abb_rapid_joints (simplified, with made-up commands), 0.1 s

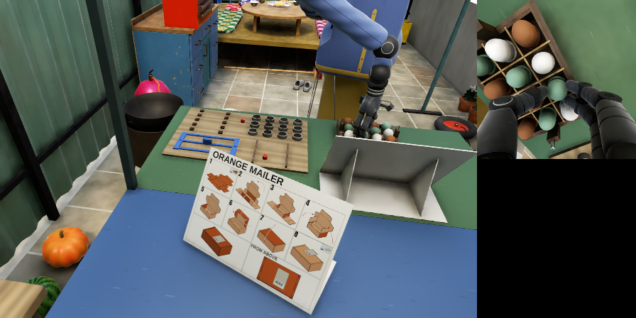R joints 110 3 -116 104 -60 15 -151, 644 161 899, -4 3 -100, 94 -33 -4, 28, tips 0 -26 176, 15 25 178, -15 23 177. Torso joints 666. Base. Camera 1977 147 1604, -75 -32 -59, -42 91 3
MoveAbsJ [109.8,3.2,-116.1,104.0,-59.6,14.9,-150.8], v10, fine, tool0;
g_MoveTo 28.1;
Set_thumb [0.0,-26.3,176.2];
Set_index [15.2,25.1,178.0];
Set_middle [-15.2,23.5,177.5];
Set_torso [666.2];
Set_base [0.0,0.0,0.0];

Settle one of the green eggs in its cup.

MoveAbsJ [109.9,3.1,-116.5,104.1,-59.1,14.8,-150.6], v20, fine, tool0;
g_MoveTo 13.6;
Set_thumb [0.0,-18.4,173.5];
Set_index [15.2,18.3,176.3];
Set_middle [-15.2,17.6,175.7];
